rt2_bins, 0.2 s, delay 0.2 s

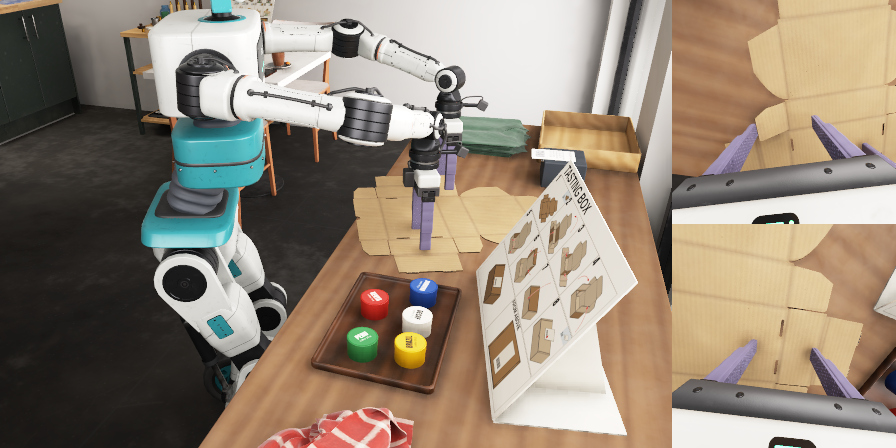R 492 -137 18, 0 -6 -100, -2 -100 6, 99. L 600 102 52, 0 -7 -100, -2 -100 7, 101. Base. Camera 224 -1336 685, 5 88 -47, 100 -7 -1

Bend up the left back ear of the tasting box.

0 128 127 128 128 128 128 56 127 113 140 103 129 128 56 128 128 128
